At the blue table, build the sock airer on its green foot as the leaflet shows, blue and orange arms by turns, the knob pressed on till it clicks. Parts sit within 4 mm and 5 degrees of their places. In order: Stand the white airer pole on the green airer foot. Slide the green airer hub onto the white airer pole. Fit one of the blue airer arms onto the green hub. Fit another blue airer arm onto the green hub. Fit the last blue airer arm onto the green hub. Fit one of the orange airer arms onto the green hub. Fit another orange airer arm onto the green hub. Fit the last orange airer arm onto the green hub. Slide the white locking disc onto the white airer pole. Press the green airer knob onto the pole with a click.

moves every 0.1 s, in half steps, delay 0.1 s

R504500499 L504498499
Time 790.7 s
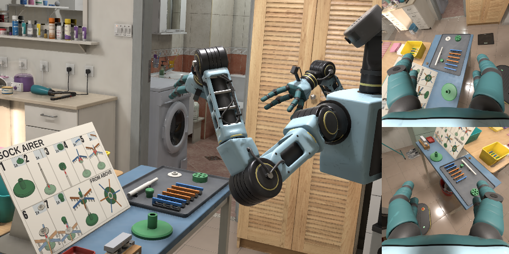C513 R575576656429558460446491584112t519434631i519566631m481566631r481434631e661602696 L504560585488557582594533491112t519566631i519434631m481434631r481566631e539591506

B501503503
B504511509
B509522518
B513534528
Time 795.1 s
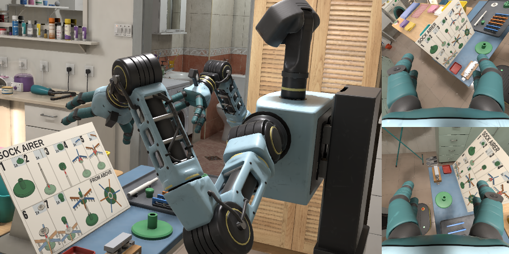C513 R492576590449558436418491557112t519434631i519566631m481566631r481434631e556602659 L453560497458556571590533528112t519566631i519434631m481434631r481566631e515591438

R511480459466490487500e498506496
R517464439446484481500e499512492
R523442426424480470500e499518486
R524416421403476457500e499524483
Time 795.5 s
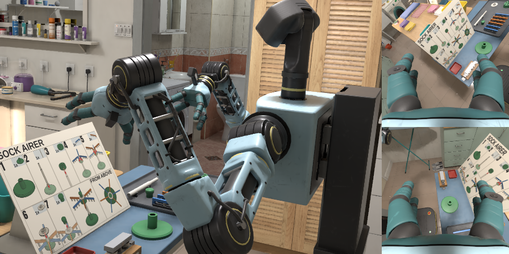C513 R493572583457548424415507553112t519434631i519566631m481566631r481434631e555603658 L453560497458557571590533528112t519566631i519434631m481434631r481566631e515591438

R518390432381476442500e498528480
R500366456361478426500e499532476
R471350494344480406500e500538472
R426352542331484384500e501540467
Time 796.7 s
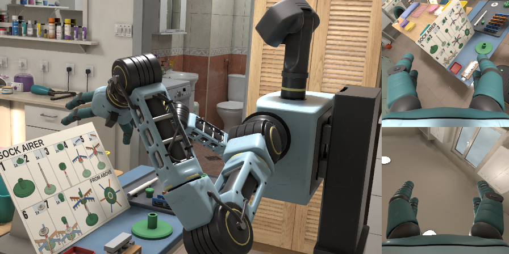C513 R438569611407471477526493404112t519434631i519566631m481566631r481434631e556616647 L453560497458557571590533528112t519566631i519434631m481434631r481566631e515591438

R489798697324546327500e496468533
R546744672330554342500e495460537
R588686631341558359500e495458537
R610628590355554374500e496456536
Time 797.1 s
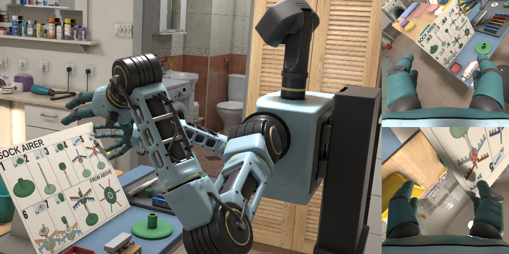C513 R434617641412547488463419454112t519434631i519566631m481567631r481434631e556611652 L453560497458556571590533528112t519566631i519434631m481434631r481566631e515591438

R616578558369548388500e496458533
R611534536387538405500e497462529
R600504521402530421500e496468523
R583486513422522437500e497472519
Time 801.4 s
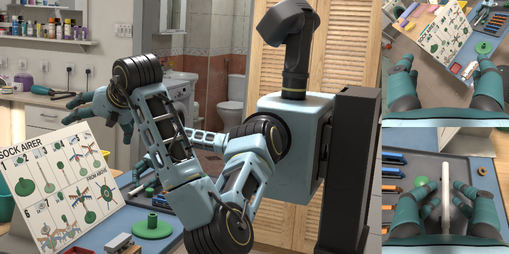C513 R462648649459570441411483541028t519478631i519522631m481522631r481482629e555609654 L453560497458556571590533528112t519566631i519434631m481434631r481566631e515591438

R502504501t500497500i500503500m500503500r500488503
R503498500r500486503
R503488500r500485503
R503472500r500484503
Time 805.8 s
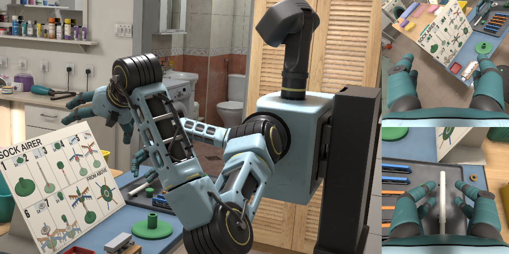C513 R462637649459570441411482541034t519475631i519525631m481525631r481474631e556606656 L453560497458556571590533528112t519566631i519434631m481434631r481566631e515591438

hold
hold
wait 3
R503508500t500502499i500496499m500496499r500504499
R503518500t500506498i500489497m500489497r500510497
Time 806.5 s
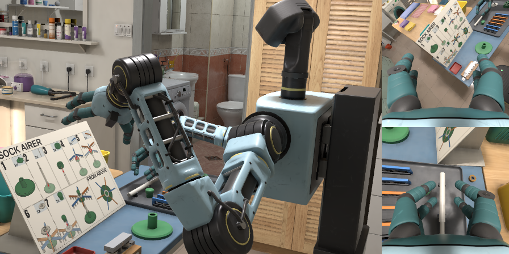C513 R462637649459570441411482541033t519475631i519525631m481525631r481476631e556606657 L453560497458557571590533528112t519566631i519434631m481434631r481566631e515591438

R501536498t500502500i500496499m500496499r500504499
R501550498t500506499i500490498m500490498r500509498
R501554498t500499501i500504501m500504501r500496501
R503552500
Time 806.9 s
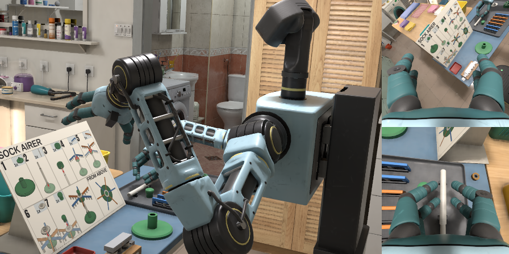C513 R461643649459570441411482541020t519480630i519517630m481517630r481483629e556607655 L453560497458557571590533528112t519566631i519434631m481434631r481566631e515591438

R503540500500502500500
R503528500i500503501m500503501r500497501
R503516500
hold
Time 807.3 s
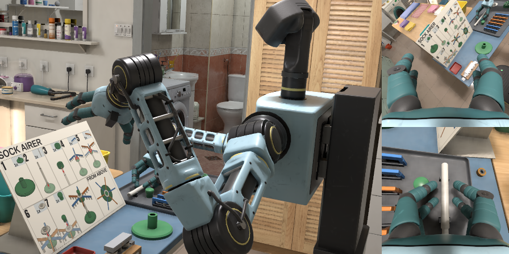C513 R462648649459569441411483542028t519478631i519522631m481522631r481479630e556609654 L453560497458556571590533528112t519566631i519434631m481434631r481566631e515591438

R502508501
hold
Rr500497502
Rr500496502
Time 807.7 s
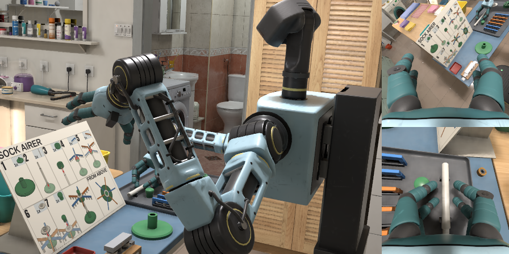C513 R462648649459570441411483542029t519478631i519523631m481523631r481479630e555608654 L453560497458556571590533528112t519566631i519434631m481434631r481566631e515591438

Rt500497500i500502500m500502500r500493502
R502502501
R502494501i500502500m500502500r500492502
R502476501r500491502
R502458501
R503444500r500496501
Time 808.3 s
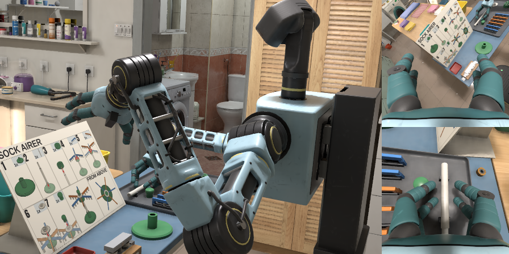C513 R461647649459570441411483542033t519475631i519525631m481525631r481473632e556608655 L453560497458557571590533528112t519566631i519434631m481434631r481566631e515591438

R503440500r500502499
R503450500r500504499
R502462501
R502478501
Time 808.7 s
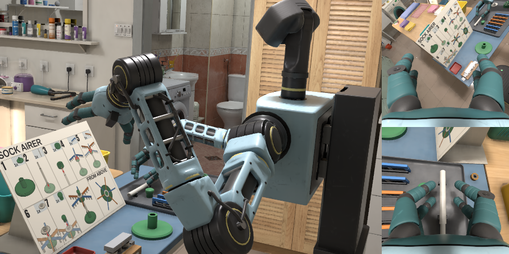C513 R462638649459570441411482542033t519475631i519525631m481525631r481473631e556606656 L453560497458556571590533528112t519566631i519434631m481434631r481566631e515591438

hold
R503494500
hold
hold
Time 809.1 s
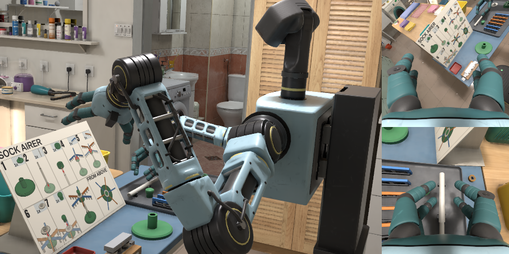C513 R461636649459570441411483542033t519475631i519525631m481525631r481475631e556606656 L453560497458557571590533528112t519566631i519434631m481434631r481566631e515591438

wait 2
R503504500t500502500i500496499m500496499r500504499
R504508501t500506498i500489497m500489497r500511497
R506516502t500502500i500496499m500496499r500504499
R507524504500498500500t500507498i500489497m500489497r500511497
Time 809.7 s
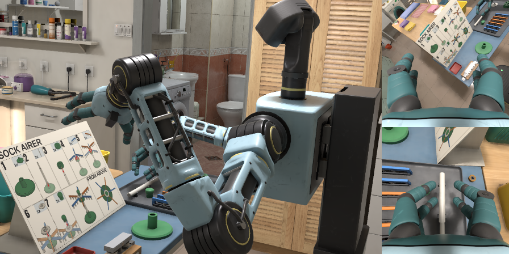C513 R462637649459570441411483542025t519478630i519519630m481519630r481480630e556606656 L453560497458557571590533528112t519566631i519434631m481434631r481566631e515591438

R506532505t500499501i500504501m500504501r500496501
R506538505
R505538504i500507502m500507502
R504536501t500498501r500497501
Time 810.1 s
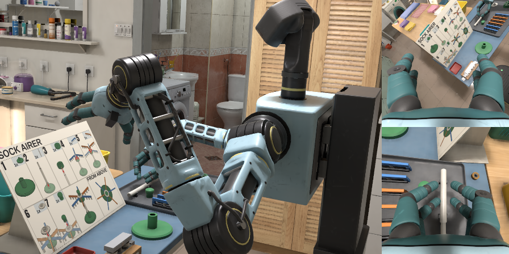C513 R462642650459570441410483541025t519479631i519520630m481520630r481480630e556607655 L453560497458557571590533528112t519566631i519434631m481434631r481566631e515591438

R504530501
R503522500
hold
hold
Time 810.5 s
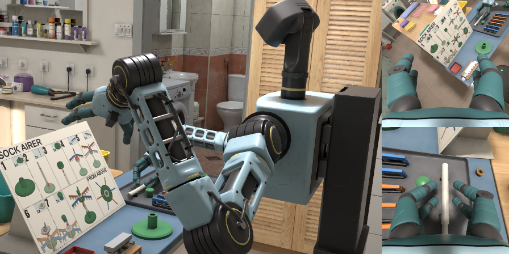C513 R462647650459570441410483541029t519477631i519522631m481522631r481478631e556608654 L453560497458557571590533528112t519566631i519434631m481434631r481566631e515591438

hold
hold
Rm500493500r500507500
Rm500487496r500513496
Rm500487496r500513496
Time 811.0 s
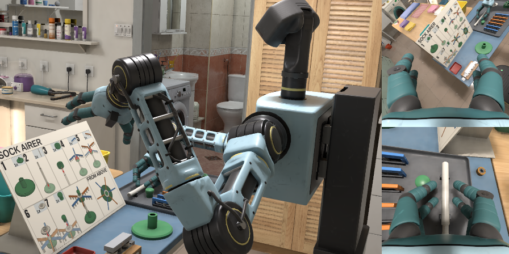C513 R462647650459570441410483541029t519477631i519522631m481520631r481480631e556608654 L453560497458557571590533528112t519566631i519434631m481434631r481566631e515591438

Rm500487495r500513495
Rm500488495r500512495
Rm500488495r500512495
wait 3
R503496500 L503496500
R503488500e500486503 L503488500e500488500
R503476500e500472503 L503474500e500474500
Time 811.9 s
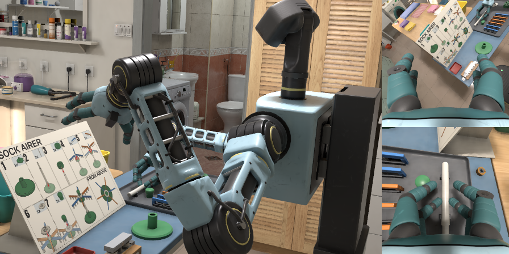C513 R462647650459570441410483541029t519477631i519522631m481513629r481486629e556608655 L453560497458557571590533528112t519566631i519434631m481434631r481566631e515591438

R503460500e500456503 L503460500e500458500
R504444501e499446502 L503444500e498446499
R504432501e500440503 L503432500e496434499
R503428500e499438502 L504428501e494432498
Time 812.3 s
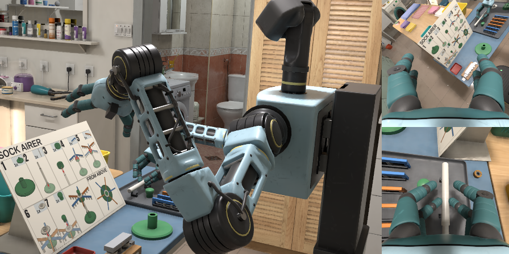C513 R462641650459570441410483541029t519477631i519522631m481513629r481486629e556601655 L453554497458557571590533528112t519566631i519434631m481434631r481566631e515584438

R502432501e499440502 L504432501e496434499
R502440501e497442500 L504440501e497442500
R502442501e498444499 L503442500e500444500
R503446500e498444499 L502446501e500446500
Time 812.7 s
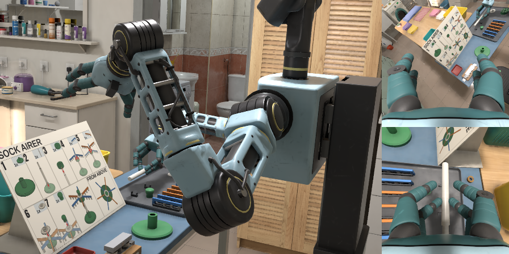C513 R462630650459570441410483541029t519477631i519522631m481513629r481486629e556592655 L453543497458557571590533527112t519566631i519434631m481434631r481566631e514574438

R503444500e498444499 L503444500e500444500
R503446500e498444499 L503446500e500444500
R503444500e498444499 L503444500e500444500
R503442500e498444499 L503442500e500442500
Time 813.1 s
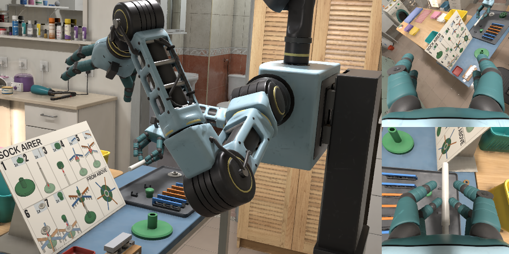C513 R462622650459570441410483541029t519477631i519522631m481513629r481486629e556583655 L453535497458557571590533527112t519566631i519434631m481434631r481566631e514566438

R503442500e498444499 L503442500e500442500
R503444500e498444499 L503444500e500444500
R503444500e498444499 L504444501e500444500
R503444500e498444499 L504444501e500444500
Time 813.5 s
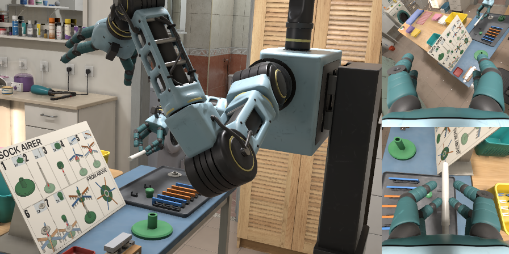C513 R462613650459570441410483541029t519477631i519522631m481513629r481486629e557575655 L453526497458557571590533528112t519566631i519434631m481434631r481566631e514557438

R503444500e498442499 L504444501e500444500
R503448500e497442497 L503448500e502446501
R502458501e497446497 L503458500e506454502
R503472500e497462497 L503470500
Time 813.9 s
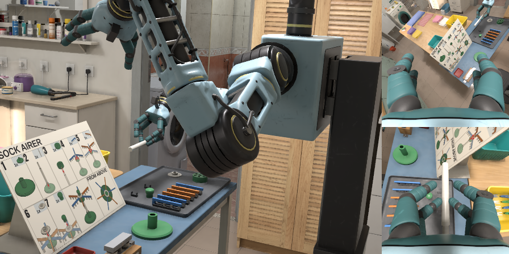C513 R462605650459570441410483541029t519477631i519522631m481513629r481486629e556566655 L453518497458557571590533528112t519566631i519434631m481434631r481566631e515549438

hold
R503492500
hold
hold
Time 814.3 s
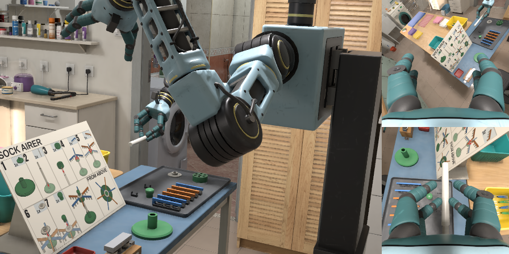C513 R462603650459570441410483541029t519477631i519522631m481513629r481486629e556564655 L453516497458557571590533528112t519566631i519434631m481434631r481566631e515547438

hold
R506498492503496505500 L504498501
R508498481510490513500
R514496462519478524500
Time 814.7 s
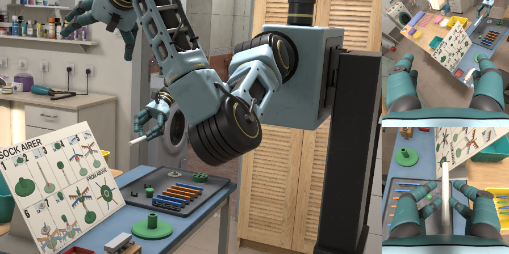C513 R463603649459570441410480539029t519477631i519522631m481513629r481486629e557564655 L453516497458557571590533528112t519566631i519434631m481434631r481566631e515547438

R519496440530464539500
R525494414543448552500
R530494392553436565500
R535496378562428570500
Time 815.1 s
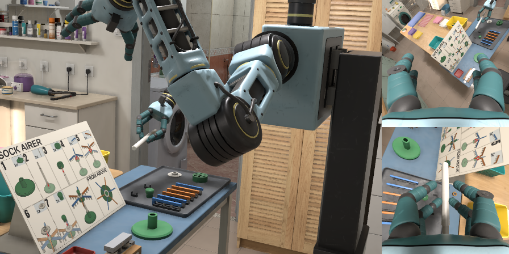C513 R465602638455571446412454512029t519477631i519522631m481513629r481486629e565569655 L453516497458557571590533527112t519566631i519434631m481434631r481566631e515547438

R538500370566422574500
R538506367570420572500
R538512367573418572500
R538518367576418569500
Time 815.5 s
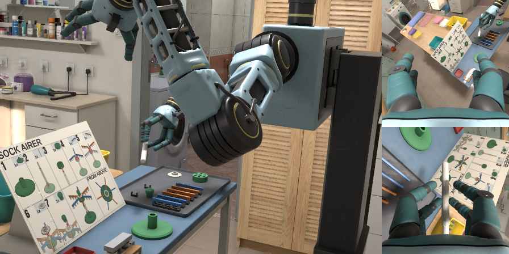C513 R470603618449572453442431457029t519477631i519522631m481513629r481486629e574572654 L453516497458557571590533527112t519566631i519434631m481434631r481566631e515547438

R537522369577418567500
R538526370579418564500
R538532370582418561500
R537534372583418557500
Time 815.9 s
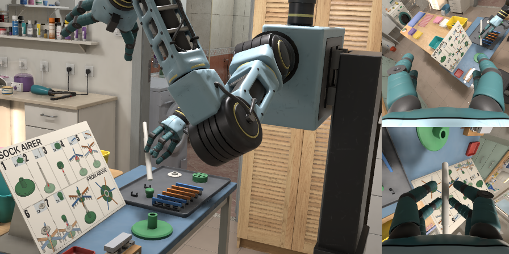C513 R475608598443572460493448415029t519477631i519522631m481513629r481486629e576574652 L453516497458557571590533528112t519566631i519434631m481434631r481566631e515547438

R536536376583420554500
R530538392574430546500
R526540413560444534500
R518538444539464522500
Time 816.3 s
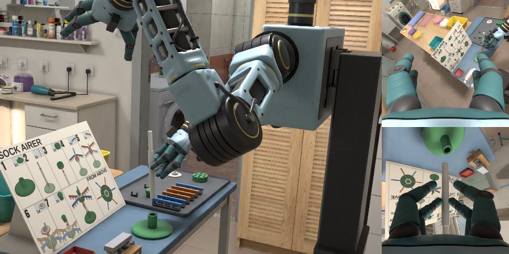C513 R480614581439572467538490408029t519477631i519522631m481513629r481486629e573577648 L453516497458557571590533528112t519566631i519434631m481434631r481566631e515547438

R512534471
hold
R505512497
R504504501
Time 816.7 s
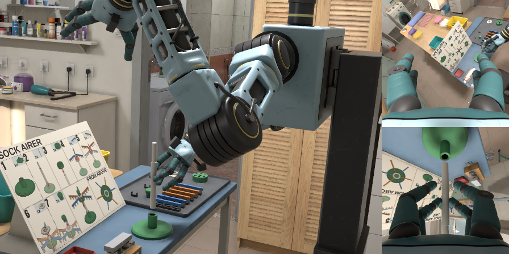C513 R481618577438571468545500411029t519477631i519522631m481513629r481486629e572579646 L453516497458557571590533528112t519566631i519434631m481434631r481566631e515547438

R504500501500500500500
hold
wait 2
R503506503
R505514504500500503500
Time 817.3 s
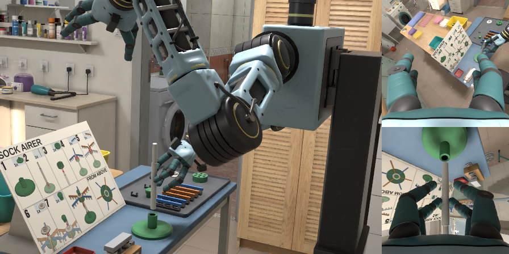C513 R481619577438572468545500411029t519477631i519522631m481513629r481486629e572579646 L453516497458556571590533528112t519566631i519434631m481434631r481566631e515547438

R505522504
R506526502
R504534501
R504540501
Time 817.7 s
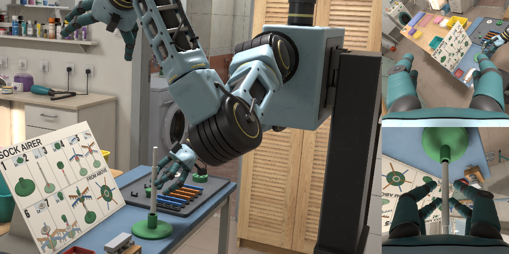C513 R481623577437571468546501411029t519477631i519522631m481513629r481486629e573579645 L453516497458556571590533528112t519566631i519434631m481434631r481566631e515547438

R503546503
R503548503
R503542503
R504532501
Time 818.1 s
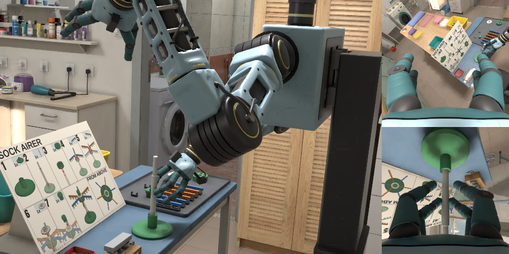C513 R481630577437571468546500411029t519477631i519522631m481513629r481486629e574581644 L453516497458557571590533528112t519566631i519434631m481434631r481566631e515547438

R504520501
hold
hold
R502500501
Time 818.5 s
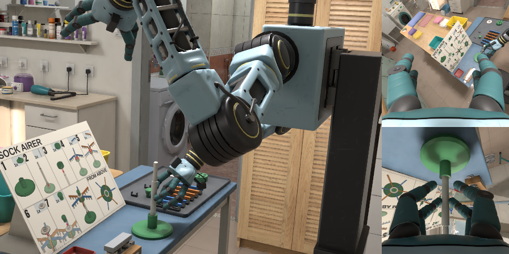C513 R481632577437571468546501411029t519477631i519522631m481513629r481486629e574581643 L453516497458556571590533528112t519566631i519434631m481434631r481566631e515547438

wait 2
Rm500494498r500506498
Rm500499500r500501500
Rt500498500i500502500m500502500r500498500
Rt500496500i500504500m500504500r500496500
Rt500497500i500503500
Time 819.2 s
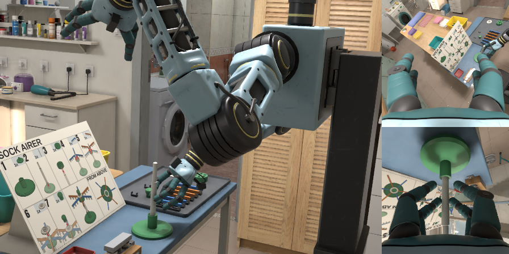C513 R481632577437571468546501411032t519476631i519524631m481516629r481484629e574581643 L453516497458556571590533528112t519566631i519434631m481434631r481566631e515547438

Rm500504500r500496500
Rm500506501r500494501
Rm500507501r500494501
Rm500506501r500494501
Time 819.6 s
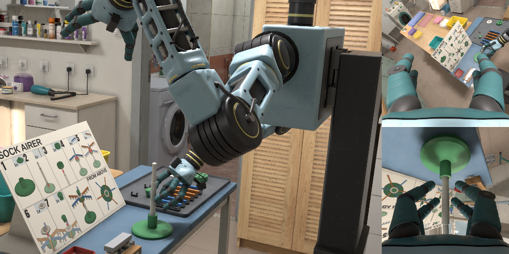C513 R481632577437571468546501411035t519474631i519525631m481521630r481479630e574581643 L453516497458556571590533528112t519566631i519434631m481434631r481566631e515547438

Rm500504501r500496501
hold
hold
R510498506t500489499i500512500m500513500r500487500
R519496511t500483500i500518500m500518500r500482500
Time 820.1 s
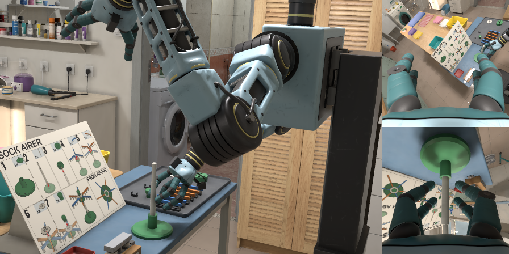C513 R482632577437571468546501411039t519472631i519527631m481527631r481473631e574581643 L453516497458556571590533528112t519566631i519434631m481434631r481566631e515547438

R537494521498502499500i500516500
R553494534495506496500r500490500
R559494557484518491500
R557492584467534483500
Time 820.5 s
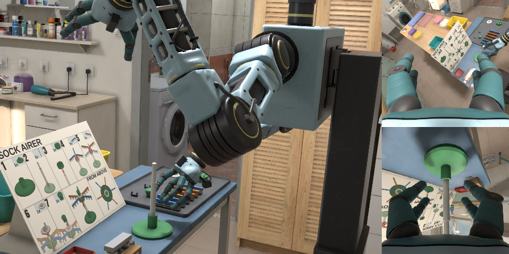C513 R488631582437571468543498410069t519457631i519542631m481542631r481458631e581579647 L453516497458556571590533528112t519566631i519434631m481434631r481566631e515547438

R550494615447558473500
R543494638430576465500
R536494653420588459500
R534494662415594455500
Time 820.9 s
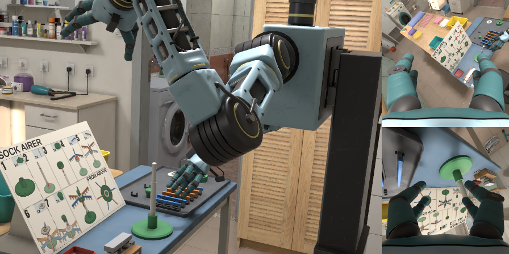C513 R495631601438571467507463407070t519457631i519543631m481543631r481457631e593571656 L453516497458556571590533528112t519566631i519434631m481434631r481566631e515547438

R533494663414596454500
R532494665414598454500
R532494665414598454500
R530496666414598454500e530434530
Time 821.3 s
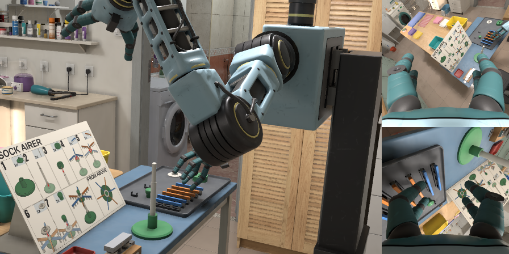C513 R500630626439572466453433443070t519457631i519543631m481543631r481457631e600558664 L453516497458556571590533528112t519566631i519434631m481434631r481566631e515547438

R530500666414600454500
R532504665414600454500
R530510663414598454500
R530516661414598454500
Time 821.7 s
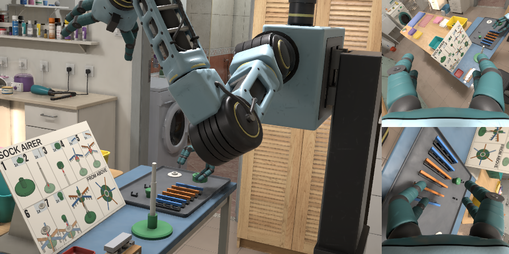C513 R505631652439571466422438510070t519457631i519543631m481543631r481457631e603552666 L453516497458556571590533527112t519566631i519434631m481434631r481566631e515547438

R529520658416596453500
R530524651419592456500
R527524632428582458500
R524522611439570464500
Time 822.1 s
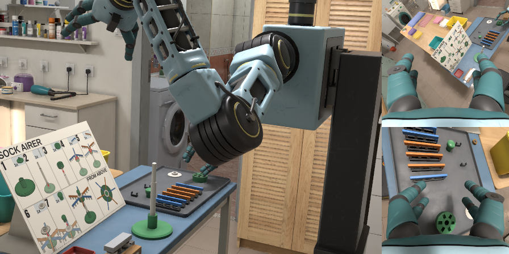C513 R509634676439571464431475568070t519457631i519543631m481543631r481457631e600555666 L453516497458557571590533527112t519566631i519434631m481434631r481566631e515547438

R517518582455552473500
R512512554469538481500
R507508529
hold
